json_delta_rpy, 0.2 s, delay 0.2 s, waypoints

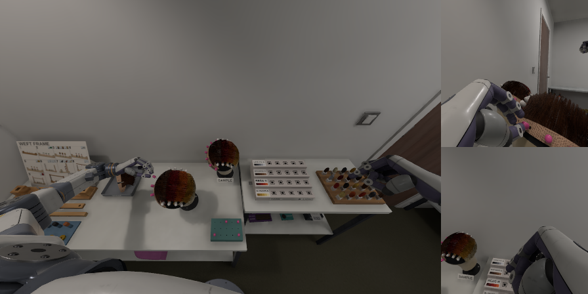R 440 -284 521, 18 62 -76, 96 5 26, 0, tips 21 44 81, 18 48 125, 6 44 75, -10 40 66, -22 39 59. L 445 432 298, -3 -86 -50, -71 37 -59, 4, tips 15 -37 124, 24 -57 125, 6 -56 125, -10 -40 66, -21 -39 60. Base. Head 13 44. Camera 130 19 857, 70 17 -70, 23 -97 0

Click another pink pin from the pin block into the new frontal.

{"right": {"position": {"x": -0.1, "y": 0.2, "z": 0.2}, "rotation": {"roll": -0.2, "pitch": 0.5, "yaw": 0.5}, "thumb": {"thumb_x": 0.0, "thumb_y": 0.1, "thumb_z": 0.1}, "index": {"index_x": -0.4, "index_y": 0.0, "index_z": -0.1}, "middle": {"middle_x": 0.0, "middle_y": -0.2, "middle_z": 0.2}, "ring": {"ring_x": 0.2, "ring_y": -0.3, "ring_z": 0.9}, "little": {"little_x": 0.1, "little_y": 0.0, "little_z": -0.1}}, "left": {"position": {"x": -1.5, "y": -6.5, "z": -4.0}, "rotation": {"roll": 0.0, "pitch": 0.0, "yaw": -0.2}, "grip": 0.00, "thumb": {"thumb_x": -0.1, "thumb_y": -3.0, "thumb_z": -0.3}, "index": {"index_x": 0.0, "index_y": 5.0, "index_z": 0.0}, "middle": {"middle_x": 0.0, "middle_y": 5.0, "middle_z": 0.0}, "ring": {"ring_x": -0.1, "ring_y": -0.1, "ring_z": -0.3}, "little": {"little_x": 0.6, "little_y": -0.1, "little_z": -0.8}}, "base": {"forward": -0.1, "left": 0.4, "turn_left": 0.0}, "head": {"pan": -0.3, "tilt": -0.1}}
